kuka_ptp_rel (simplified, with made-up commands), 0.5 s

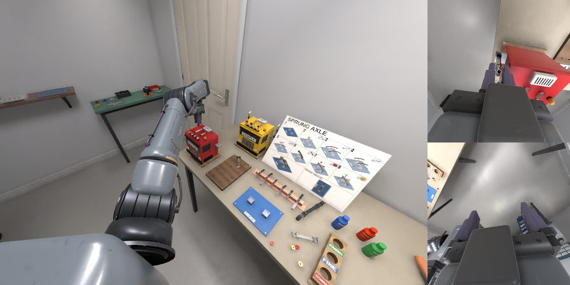R joints 163 -10 146 63 -45 115 106, 420 -376 629, 0 0 -100, 0 -100 0, 94. L joints -20 112 -52 37 -47 68 95, 135 904 189, 0 1 -100, 59 -81 -1, 19. Torso joints 514. Base. Head 85 39. Camera 167 85 678, 7 77 -63, 100 -9 0

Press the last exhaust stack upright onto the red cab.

R: PTP_REL {A1 -0.03, A2 0.01, A3 -0.07, A4 -0.07, A5 0.08, A6 0.03, A7 0.02}
L: PTP_REL {A1 17.02, A2 13.29, A3 -0.36, A4 24.30, A5 -4.37, A6 -15.96, A7 -10.88}
L: GRIP(27.9)
